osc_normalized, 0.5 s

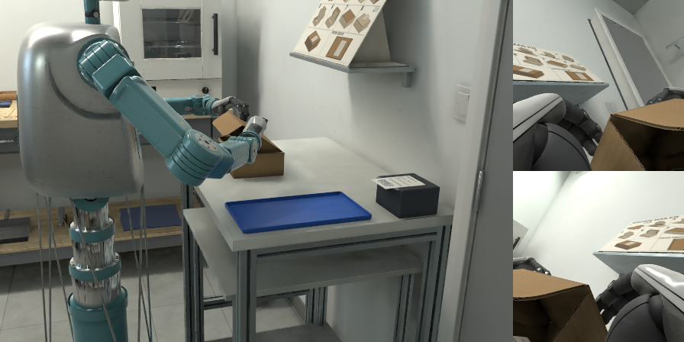R 475 -46 1039, 30 77 -56, 57 32 76, 38, tips 15 20 124, 22 73 126, 4 74 125. L 497 166 1040, 14 -82 -55, -49 43 -76, 33, tips 15 -23 124, 21 -72 125, 4 -71 125. Base. Camera -84 -1526 1442, 34 89 -30, 93 -35 1

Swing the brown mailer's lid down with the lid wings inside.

[0.000, 0.000, 0.000, 0.000, 0.000, 0.000, 0.22, 0.000, 0.000, 0.000, 0.000, 0.000, 0.000, 0.000, 0.000, 0.000, -0.140, 0.085, 0.223, 0.034, 0.494, -0.046, 0.23, -0.001, 0.008, 0.000, 0.001, -0.009, 0.001, 0.000, -0.010, 0.000, 0.000, 0.000, 0.000]
